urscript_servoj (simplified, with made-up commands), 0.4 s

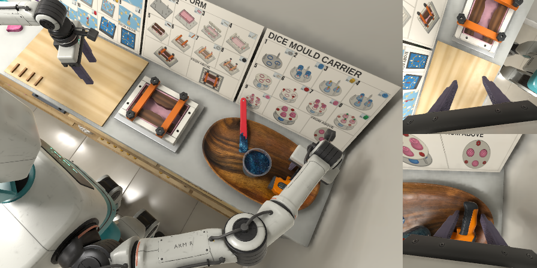R joints 100 44 -125 44 -68 71 -6, 598 -507 34, 9 -7 -99, 3 -100 8, 64. L joints 104 60 -90 117 102 -97 8, 394 258 148, 0 0 -100, -76 -65 0, 75. Torso joints 379. Base. Camera 238 -361 962, 25 21 -94, 64 -77 0
right: servoj([1.7415, 0.7619, -2.1742, 0.7608, -1.1934, 1.2454, -0.1062])
right: rq_move(127)
left: servoj([1.8177, 1.0406, -1.5793, 2.0373, 1.7733, -1.6956, 0.1438])
left: rq_move(106)
set_torso([0.379])
set_base([0.000, 0.000, 0.0000])

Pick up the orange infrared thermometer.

right: servoj([1.7406, 0.7612, -2.1738, 0.7592, -1.1929, 1.2456, -0.1070])
right: rq_move(207)
set_base([0.000, 0.000, -0.0001])
